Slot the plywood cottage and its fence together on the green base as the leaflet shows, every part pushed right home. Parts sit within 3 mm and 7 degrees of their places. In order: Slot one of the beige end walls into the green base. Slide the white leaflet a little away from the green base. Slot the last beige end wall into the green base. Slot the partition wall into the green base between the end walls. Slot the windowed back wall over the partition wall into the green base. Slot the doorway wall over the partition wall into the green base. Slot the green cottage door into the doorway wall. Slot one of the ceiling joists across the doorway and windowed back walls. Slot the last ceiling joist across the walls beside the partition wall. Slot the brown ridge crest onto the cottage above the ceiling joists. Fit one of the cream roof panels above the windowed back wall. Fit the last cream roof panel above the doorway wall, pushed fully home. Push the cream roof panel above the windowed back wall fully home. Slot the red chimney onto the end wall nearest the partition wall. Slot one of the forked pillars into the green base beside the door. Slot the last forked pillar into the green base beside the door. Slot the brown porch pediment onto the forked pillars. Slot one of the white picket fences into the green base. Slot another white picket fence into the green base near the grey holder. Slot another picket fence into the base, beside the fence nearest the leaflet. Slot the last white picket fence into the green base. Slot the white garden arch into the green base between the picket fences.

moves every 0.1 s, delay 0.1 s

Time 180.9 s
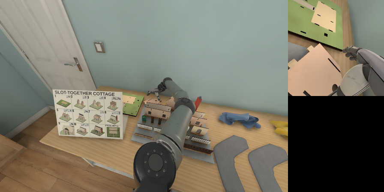C540 R520633404494597477428512568081t513469589i518610590m503610591r489611588e545577326 E425540

R500506500501500501500
R500506500
R500506500
R499506500
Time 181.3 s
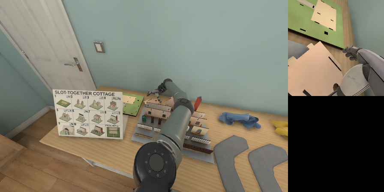C540 R520636404493597478428510569081t513469589i518610590m503610591r489611588e545578327 E425540

R499506499
R499507499500501500500
R500506499
R500506499
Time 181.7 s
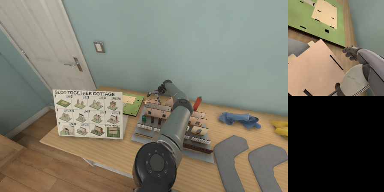C540 R520638404493597478428510569081t513469589i518610590m503610591r489611588e544579327 E425540

R499506498
R499506498
R499506497
R499505498
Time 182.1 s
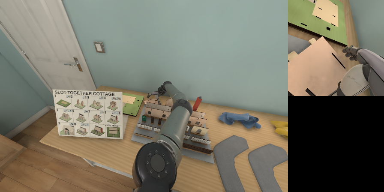C540 R520641404493597478429510569081t513469589i518610590m503610591r489611588e544580327 E425540

R498505497
R498504498
R499504498
R499503498
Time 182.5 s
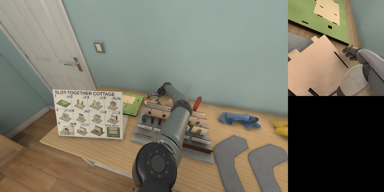C540 R520643404493597478429510569081t513469589i518610590m503610591r489611588e544581327 E425540

R499503498
hold
hold
hold
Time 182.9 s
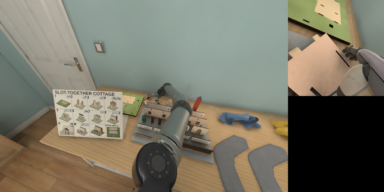C540 R520644404493597478429510569081t513469589i518610590m503610591r489611588e544581327 E425540

R498499499t500503503i500494504m500496503r500496504
R498499499501499500500t500510508i500488509m500488509r500488509
Rt500512509
Rt500506506i500501499m500502498r500496503
R499501498500500500500t500503501i500501498
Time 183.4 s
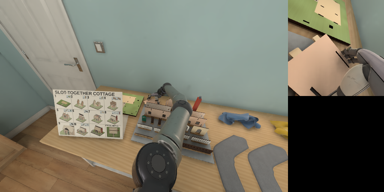C540 R520643404493597479428509569081t513471592i518604596m503603598r489601596e544581327 E425540

Ri500500498m500504495
Rt500501500i500498501m500501499
Rt500504503i500496503m500498502r500498501
R499500499
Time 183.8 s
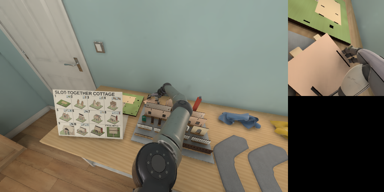C540 R520644404493597479428510569081t513471591i518606593m503608593r489603594e544581327 E425540

hold
Rt500503502
Rm500499500r500498501
R499499499t500502501
R499496499
R499493499t500503502i499495502m500499501
R499488498i499496502
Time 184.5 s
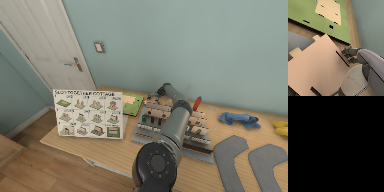C540 R520643404493597479428510569081t513472592i518605594m503605594r489602595e544581327 E425540

R499484498t500503502m500499501
R499481498t500504503
R499481499t500505503i500499501m500499501
R499482499t500505503i500498501m500498501r500499500
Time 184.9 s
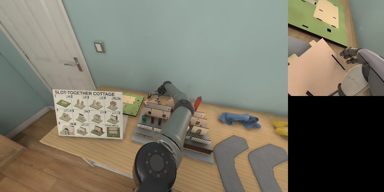C540 R520639403493597479428510569081t513475594i517601596m503604595r489601596e545579326 E425540

R499487499t500502502i500498503m500496504r500498502
R499492499t500501501i501498502m500496503
Rt500501501m500496503
Ri500497501m500499500
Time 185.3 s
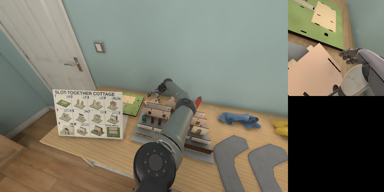C540 R520634403493597479428510569081t513479597i517599599m503601598r489599597e546577325 E425540

Rt500498499i500503498m500502499r500503497
R499500499500499500500t500490493i500512491m500510493r500509493
R499501499500498501500t500489492m500510493
R499503499500496501500t500492493i500509493m500508493r500508494
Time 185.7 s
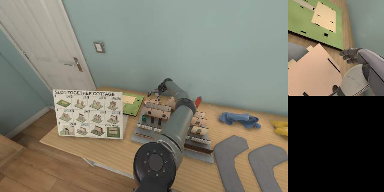C540 R520634403493597479428510568081t513475595i518604595m503605596r489604593e546577326 E425540

R499504499501495501500r500505495
R499504499501494501500t500498498
R499504499501495501500
R499503499500496501500t500499499
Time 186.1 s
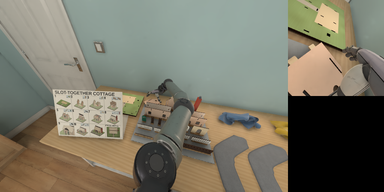C540 R520636403492597479424508564081t513469590i518610590m503610591r489610588e545578326 E425540

R499502499500497501500
R499503499
R499504498
R498505497
